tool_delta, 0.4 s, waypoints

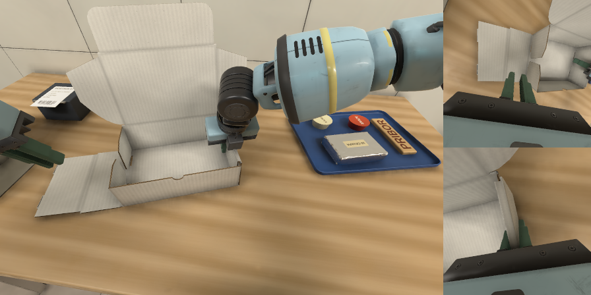R 15 377 379, -7 94 33, 98 0 20, 9. L -311 275 245, 27 91 31, 94 -31 10, 13. Base. Head -10 45. Camera 1200, 0 71 71, 100 0 0

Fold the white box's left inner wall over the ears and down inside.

R500503503515502506492 L499404481454500499500
